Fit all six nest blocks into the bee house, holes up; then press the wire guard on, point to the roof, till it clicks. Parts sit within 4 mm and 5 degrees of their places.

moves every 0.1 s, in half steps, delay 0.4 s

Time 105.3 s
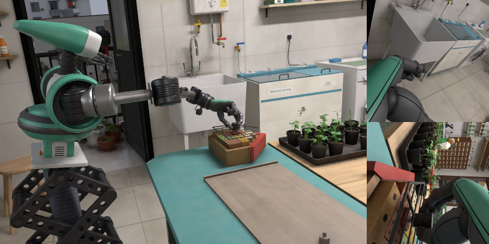C516 R544607583531564430595484528017t515529624i523559625m506562625r490543556l478542551e480556532 L393538707589545488490493401096t515512623i521394624m504394625r487393622l472396602e333598674

R500480500
hold
hold
R500498500
R500498500498500498500
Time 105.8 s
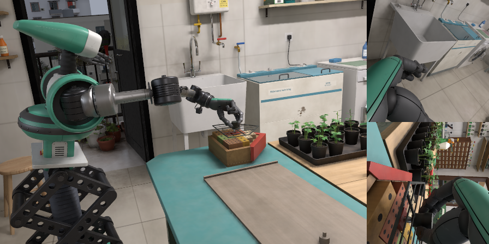C516 R544604583531564430595484528017t515529624i523560625m506562625r490543556l478542551e480554532 L393538707589545488490493401096t515512623i521394624m504394625r487393622l472396602e333598674

R498498502492502497500
R498500504485504495500
R498502504483504494500e493500535
R498504504483504494500
R498502504483504494500
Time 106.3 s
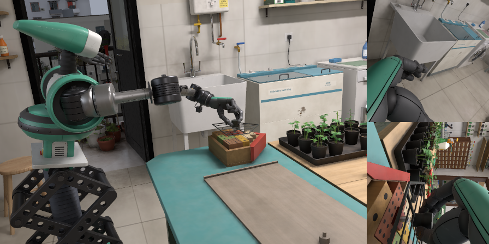C516 R544604583532563429595484528017t515529624i523560625m506562625r490543556l478542551e480554532 L393538707589545488490493401096t515512623i521394624m504394625r487393622l472396602e333599674

R498502504481504494500
R498502504481504494500
R498502504483504494500
R498502502
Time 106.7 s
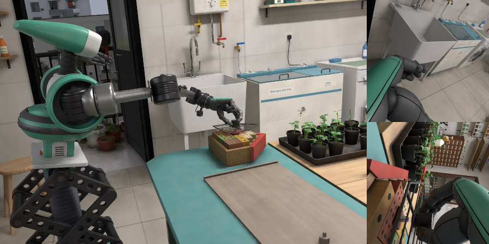C516 R544604584532552421595483527017t515529624i523560625m506562625r490543556l478542551e478555540 L393538707589545488490493401096t515512623i521394624m504394625r487393622l472396602e333598674

R500502502498500498500
R500508500
R500514500
R500512500m499489495
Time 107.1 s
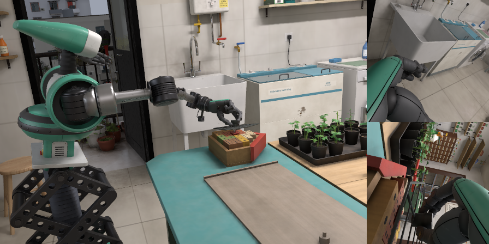C516 R544604584531541414595483527017t515529624i523560625m506562625r490543556l478542551e477558545 L393538707589545488490493401096t515512623i521394624m504394625r487393622l472396602e333598674

hold
R498498500
hold
R500496500
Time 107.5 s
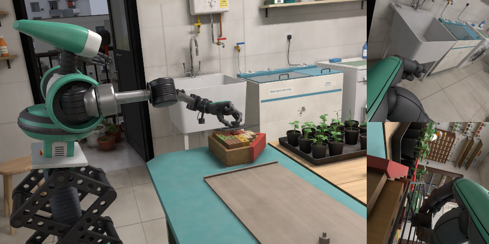C516 R544607585532540414595482527017t515529624i523560625m506562625r490543556l478542551e476559546 L393538707589545488490493401096t515512623i521394624m504394625r487393622l472396602e333598674

R500486500
R500476500
R500482498
hold
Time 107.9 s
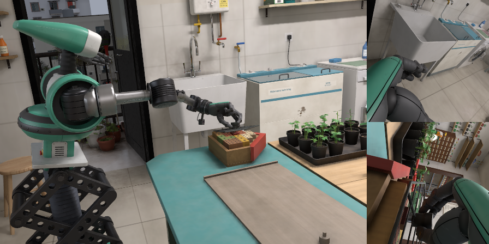C516 R544607585532540414595482527017t515529624i523560625m505562625r490543556l478542551e476559546 L393538707589545488490493401096t515512623i521394624m504394625r487393622l472396602e333598674

hold
R500498500
R500498500498502500500
R498498500498506500500
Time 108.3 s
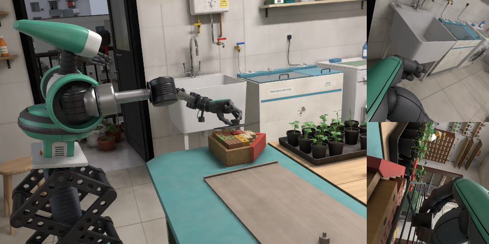C516 R544604585532540414595482527017t515529624i523560625m505562625r490543556l478542551e477558545 L393538707589545488490493401096t515512623i521394624m504394625r487393622l472396602e333598674

R498500500498510502500
R498502500500508502500
R498506500
R500512500
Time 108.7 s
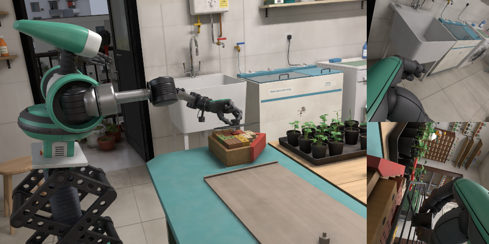C516 R544603584530539413595483525017t515529624i523560625m505562625r490543556l478542551e476558546 L393538707589545488490493401096t515512623i521394624m504394625r487393622l472396602e333598674

R500514500
R500510500
hold
hold
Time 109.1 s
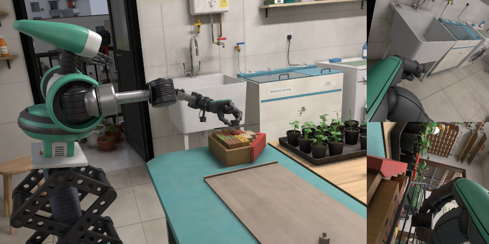C516 R544605585526540412596483521017t515529624i523560625m505562625r490543556l478542551e476560548 L393538707589545488490493401096t515512623i521394624m504394625r487393622l472396602e333598674

hold
R498486498
R500474498
R500480500
hold
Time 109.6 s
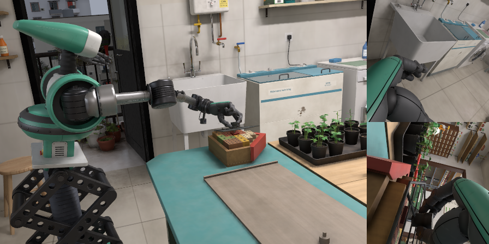C516 R544606585526540412596483521017t515529624i523560625m505562625r490543556l478542551e475561549 L393538707589545488490493401096t515512623i521394624m504394625r487393622l472396602e333598674

hold
R500498500
hold
R500498502498502502500
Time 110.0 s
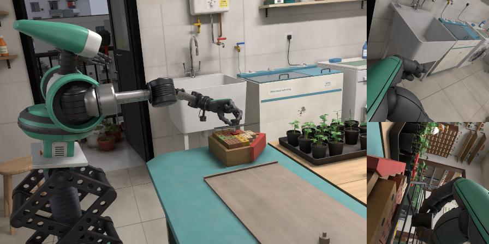C516 R544603584527540412596483522017t515529624i523560625m505562625r490543556l478542551e476559548 L393538707589545488490493401096t515512623i521394624m504394625r487393622l472396602e333598674

R501500506498504502500
R501504506
R500506502
R500510500
R500514500
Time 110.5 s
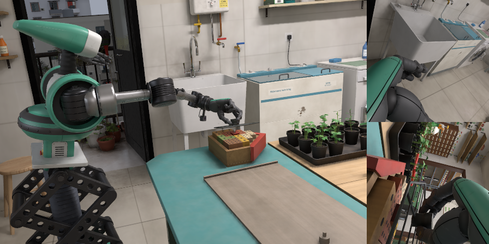C516 R544603585525539412597484521017t515529624i523560625m505562625r490543556l478542551e475560550 L393538707589545488490493401096t515512623i521394624m504394625r487393622l472396602e333598674

R500512500
hold
hold
hold
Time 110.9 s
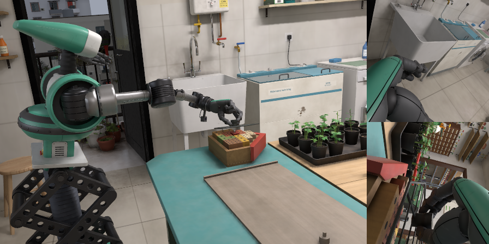C516 R544604585524539411597484520017t515529624i523560625m505562625r490543556l478542551e475561550 L393538707589545488490493401096t515512623i521394624m504394625r487393622l472396602e333598674

R500502500502500502500
R502508500t500514496i500496499m500492496
R502508500502500500500t500505499i500499500m500497499
Rt501499500i500501500m500501500
Rt502498500i500501500
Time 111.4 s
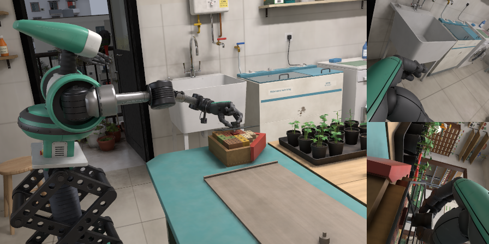C516 R544606585525539411597484520017t515529624i523560625m505562625r490543556l478542551e474562551 L393538707589545488490493401096t515512623i521394624m504394625r487393622l472396602e333598674

Rt502498500i500502500m500501500
Rt502498500i500503500m500502500
Rt501496500i500508500m500506500r500499501l500499501
R498496500t501491500i500512500m500510500r500499502l500500503
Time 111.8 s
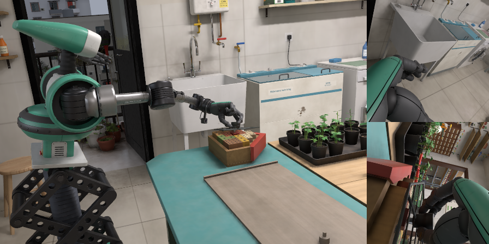C516 R544607585524541412597484520019t513528624i524560626m505563625r490543556l478542551e474562551 L393538707589545488490493401096t515512623i521394624m504394625r487393622l472396602e333598674

R498494500t500493500m501508500r500498506l500499504e500488500
R498480498502500500500t500497500r500499504l501498506
R498468496504498500500r500499506
R498466496t500501500r500499505l500500502
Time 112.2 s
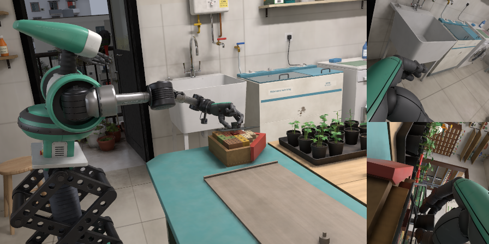C516 R544608586524541412597485520028t515523624i524566625m505568625r490543556l478541552e474562551 L393538707589545488490493401096t515512623i521394624m504394625r487393622l472396602e333598674

R495472494504498502500r500499503l500500502
R489484489512494503500r500500502
R482492480522490504500
R475494476527488505500l501499501
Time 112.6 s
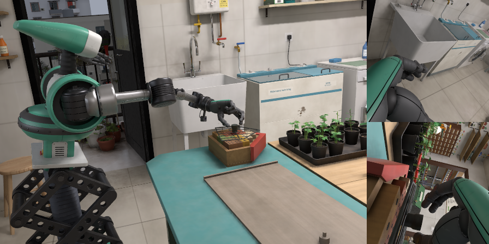C516 R544603585525542413597484521040t515519624i524574625m506574625r490541563l478540558e476558548 L393538707589545488490493401096t515512623i521394624m504394625r487393622l472396602e333598674

R475494476527490505500
R480502482521492504500
R487508489514496503500
R493508495
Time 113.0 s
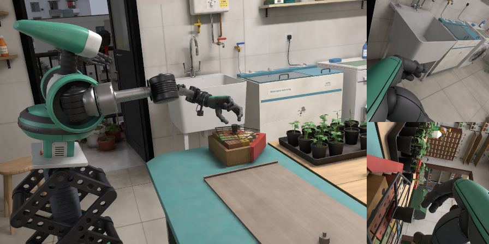C516 R542601583528550418596484523040t515519624i524574625m506574625r490540566l478540559e479554540 L393538707589545488490493401096t515512623i521394624m504394625r487393622l472396602e333599674

R498502498502500502500
hold
hold
R502498500
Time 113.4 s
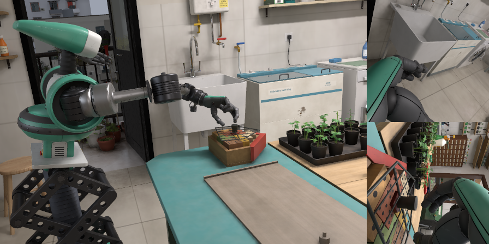C516 R537601580532563429595483527040t515519624i524574625m506574625r490540566l479539560e481552527 L393538707589545488490493401096t515512623i521394624m504394625r487393622l472396602e333599674

R502498500498500500500t500498500i500502500m500502500
R500496502
R502496504498502500500i500502500m500502500
R519496510500514500500
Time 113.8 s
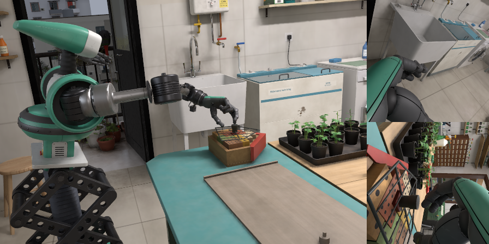C516 R537602580531564430595483527040t515519624i524574625m506574625r490540566l479539560e481552526 L393538707589545488490493401096t515512623i521394624m504394625r487393622l472396602e333599674

R534498517500528500500
R534500521500530500500
R528504517500524500500
R515510509502514500500
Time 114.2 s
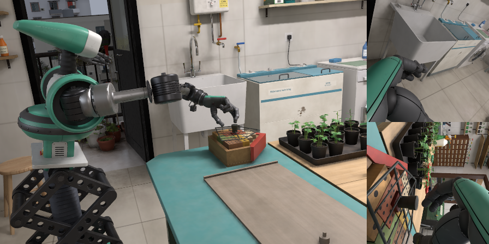C516 R538601580530563429595483525044t515517624i524576625m506576625r490540566l479539560e480553530 L393538707589545488490493401096t515512623i521394624m504394625r487393622l472396602e333598674

R502518502e493502515
R498524496e500506502
R498528498500498498500t500503500i500497500m500497500e500512500
R498528498t500505500i500495500m500495500
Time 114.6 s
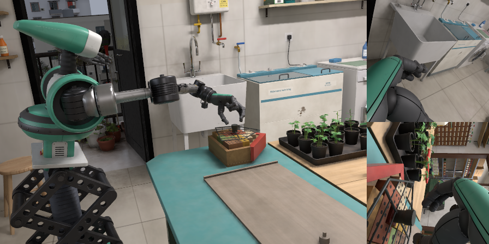C516 R544601584515564424599484506044t515517624i524576625m506576625r490540566l479539560e477557544 L393538707589545488490493401096t515512623i521394624m504394625r487393622l472396602e333598674

R500514500i500495500m500495500
Rt500504500i500495500m500495500
R500500500t500503500i500495500m500495500
Rt500503500i500495500m500495500
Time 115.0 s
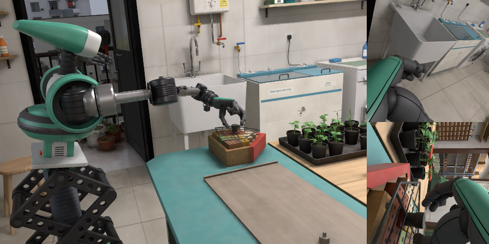C516 R544607584515564424598483505041t515519624i524575625m506575625r490540566l479539560e477558544 L393538707589545488490493401096t515512623i521394624m504394625r487393622l472396602e333598674

Rt500504500i500495500m500495500
Rt500504500i500495500m500495500
Rt500504500i500494500m500495500
Rt500499500i500494500m500499500
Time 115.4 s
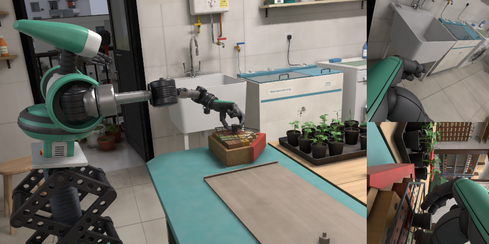C516 R544608584515564424598483506029t515524624i524568626m506568625r490540566l479539560e477559544 L393538707589545488490493401096t515512623i521394624m504394625r487393622l472396602e333598674

Ri500494500
Rt500502500i500499500m500498499
Rt500510498i499496498m500494498r500500499l500500499
R498500500500498500500t501517496i498493497m500491497r500500497l501500497
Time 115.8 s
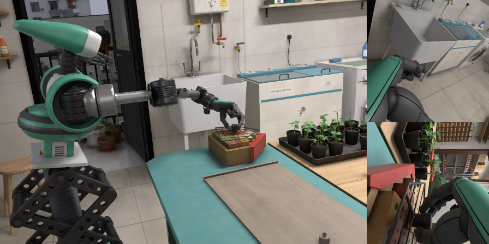C516 R544608584515564424598483506022t515526624i524562626m506564626r490540566l479539560e477559544 L393538707589545488490493401096t515512623i521394624m504394625r487393622l472396602e333598674

R498498500498488500500t501519494i498490496m499490496
R498498498498476500500m499490496r500500497l501500497
R498498498498470498500t501518495m499489496r500500497l501500497
R500498498496470498500t501513497i499493498m500492497r500500498l500500498
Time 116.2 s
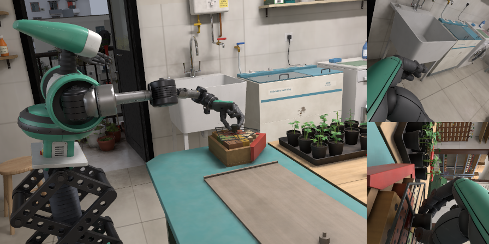C516 R544608584516564425598483506019t515528624i524559625m507563626r490540565l479539559e477559544 L393538707589545488490493401096t515512623i521394624m504394625r487393622l472396602e333598674

R500500498498482500500t500505499i500498499m500498499r500500501l500500501
Rt500501500i500501500m500501500
Rt500500499i500502500m500502500
R500498500t500499499i500503500m500502500
